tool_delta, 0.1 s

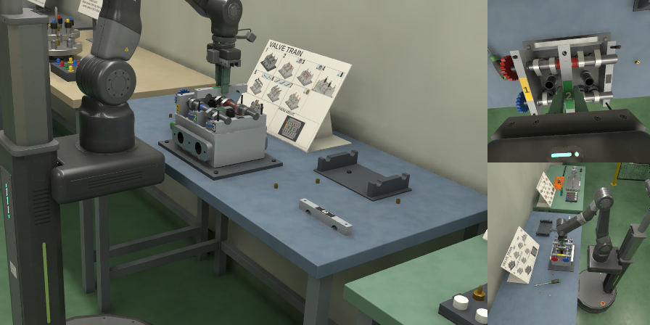R -36 488 1841, 0 100 0, 57 0 -82, 18. Base. Camera 695, 2 36 93, 100 -5 0

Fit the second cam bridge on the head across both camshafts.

R501501502500500499482 B500500500
